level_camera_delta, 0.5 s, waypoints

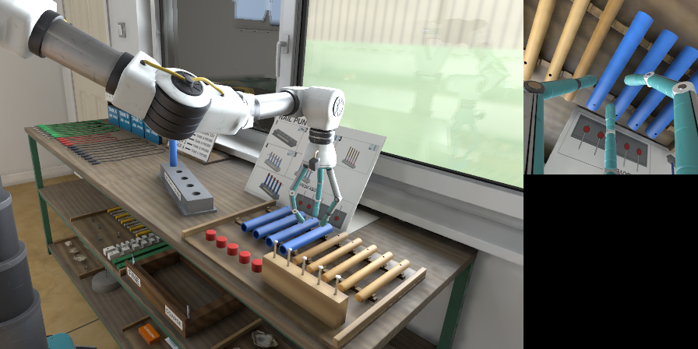R 151 430 877, 0 100 0, -68 0 73, 46, tips 0 -30 199, 26 14 199, -25 15 199. Base. Camera 509, 1 34 94, 100 -4 0

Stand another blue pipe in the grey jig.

R500542501500499500501t500500500i500500500m500500500 B500500500
